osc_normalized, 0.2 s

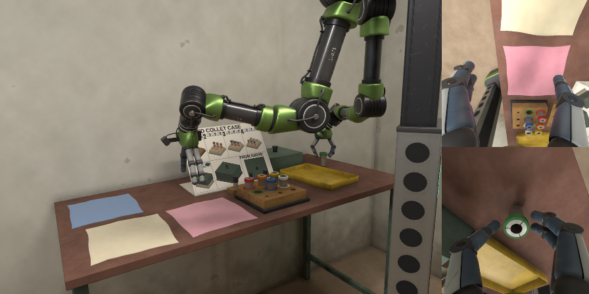R 345 -460 62, 0 0 -100, -88 -48 0, 51, tips 0 -35 145, 12 34 146, -12 34 146. L 467 492 193, 0 0 -100, 85 -53 0, 126, tips 0 75 145, 12 -74 147, -12 -74 147. Base. Camera -179 1237 474, 56 -80 -20, -82 -57 -4

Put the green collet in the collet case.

[-0.001, 0.000, -0.002, 0.000, 0.000, 0.000, 0.42, 0.000, 0.035, -0.006, 0.000, -0.028, -0.003, 0.000, -0.026, -0.003, 0.000, 0.000, 0.000, 0.000, 0.000, 0.000, -1.00, 0.000, 0.000, 0.000, 0.000, 0.000, 0.000, 0.000, 0.000, 0.000, 0.000, 0.000, 0.000]
